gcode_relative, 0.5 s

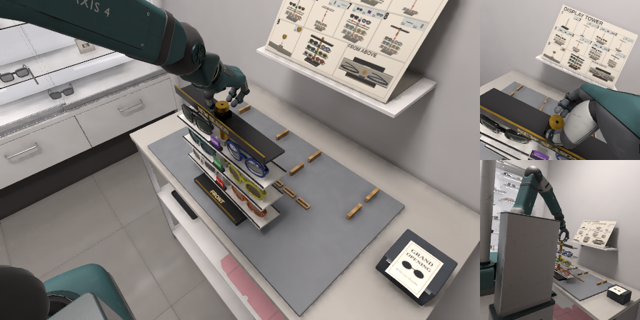R 252 -480 342, 35 -4 -94, -11 -99 0, 35, tips 15 22 124, 22 71 125, 4 73 125. Base. Camera -196 -159 712, 54 -44 -71, -66 -75 -3

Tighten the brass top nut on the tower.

G91 G1 X0.5 Y0.6 Z0.2 A0.0 B4.0 C4.3 S38.6
M100 (thumb) -0.1 1.1 0.0
